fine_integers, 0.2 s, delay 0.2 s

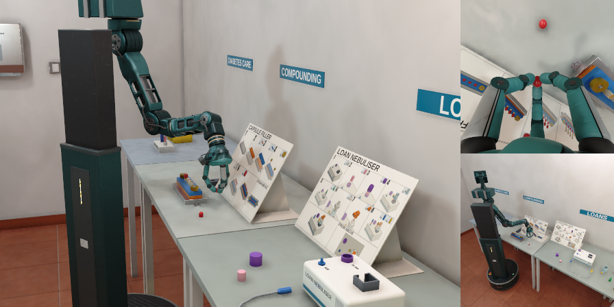R 55 -488 83, 0 0 -100, 46 89 -1, 11, tips 0 -13 151, 12 7 151, -13 7 151. Base. Camera -1369 -1661 655, 76 60 -23, 62 -79 0
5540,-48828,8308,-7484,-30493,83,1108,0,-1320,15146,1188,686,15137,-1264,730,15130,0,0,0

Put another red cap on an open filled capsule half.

8880,-39728,10545,-5351,-30903,-29,0,0,-661,14817,213,158,14619,-292,204,14608,19,0,1
